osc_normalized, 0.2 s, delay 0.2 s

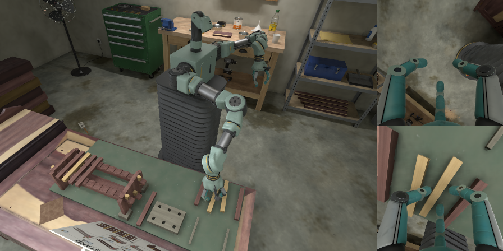R 449 -531 50, 10 2 -99, -99 -14 -10, 43, tips 0 -29 147, 25 14 146, -26 15 146. L 386 240 273, 26 -5 -97, -14 -99 2, 59, tips 0 37 146, 33 -19 147, -33 -19 147. Base. Camera 600 -1051 969, -37 64 -67, 85 52 3

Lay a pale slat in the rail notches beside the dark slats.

[0.001, 0.005, -0.014, 0.000, 0.000, 0.000, 0.40, 0.000, 0.000, 0.000, 0.000, 0.000, 0.000, 0.000, 0.000, 0.000, 0.000, 0.000, 0.000, 0.000, 0.000, 0.000, 0.16, 0.000, 0.000, 0.000, 0.000, 0.000, 0.000, 0.000, 0.000, 0.000, 0.000, 0.000, 0.000]
